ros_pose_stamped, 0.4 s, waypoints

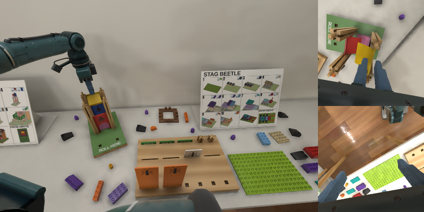R 271 -388 281, 1 1 -100, 0 100 1, 110. L 528 456 220, -1 -1 -100, 74 67 -1, 16. Base. Camera 111 23 583, 72 20 -66, 27 -96 0
right_pose: {position: {x: 0.2709, y: -0.3878, z: 0.2814}, orientation: {x: -0.001, y: 1.000, z: 0.003, w: 0.005}}
right_gripper: {position: 0.1100}
left_pose: {position: {x: 0.5280, y: 0.4563, z: 0.2200}, orientation: {x: -0.407, y: -0.913, z: 0.004, w: 0.004}}
left_gripper: {position: 0.0158}
base: {forward: 0.0000, left: 0.0000, turn_left: 0.000}

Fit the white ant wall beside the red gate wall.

right_pose: {position: {x: 0.2706, y: -0.3880, z: 0.2816}, orientation: {x: -0.001, y: 1.000, z: 0.003, w: 0.005}}
left_pose: {position: {x: 0.5157, y: 0.3892, z: 0.2604}, orientation: {x: -0.432, y: -0.902, z: 0.004, w: 0.003}}
